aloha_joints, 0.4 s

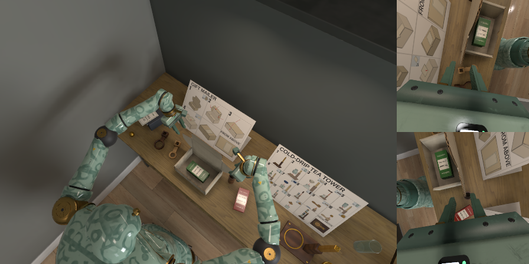R joints 106 49 -85 86 -103 99 -72, 578 -234 227, 8 37 -92, 98 -20 0, 34. L joints 110 16 -93 47 -96 105 -102, 642 95 226, -7 -37 -92, -98 19 0, 34. Torso joints 253. Base. Camera 221 -277 1280, 38 24 -89, 48 -88 -3
[1.913, 0.272, -1.626, 0.819, -1.670, 1.830, -1.783, 0.31, 1.857, 0.859, -1.482, 1.498, -1.794, 1.720, -1.253, 0.31, 0.253, 0.000, 0.000, 0.000]

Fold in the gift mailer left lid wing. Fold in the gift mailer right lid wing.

[1.848, 0.267, -1.615, 0.857, -1.676, 1.746, -1.724, 0.31, 1.782, 0.839, -1.481, 1.506, -1.807, 1.636, -1.209, 0.31, 0.253, 0.000, 0.000, 0.000]
